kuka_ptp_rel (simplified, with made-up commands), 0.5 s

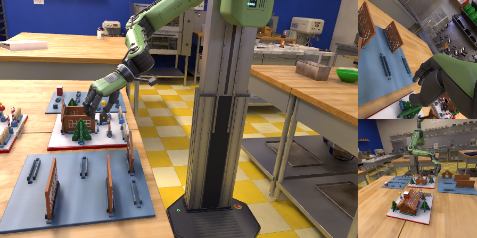R joints -12 54 92 -65 62, 399 -596 129, -8 -36 -93, 66 -72 22, 28, tips 15 25 124, 24 68 125, 6 68 125, -10 40 66. Torso joints 921. Base. Camera 1296 -544 471, -91 21 -36, 20 98 8

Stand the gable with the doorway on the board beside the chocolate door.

PTP_REL {A1 10.01, A2 -5.59, A3 -2.60, A4 -12.01, A5 8.27}
GRIP(27.0)
SET_thumb({thumb_x -0.4, thumb_y -2.3, thumb_z 0.6})
SET_index({index_x 0.0, index_y 1.1, index_z 0.1})
SET_ring({ring_x 0.0, ring_y -0.2, ring_z 1.1})
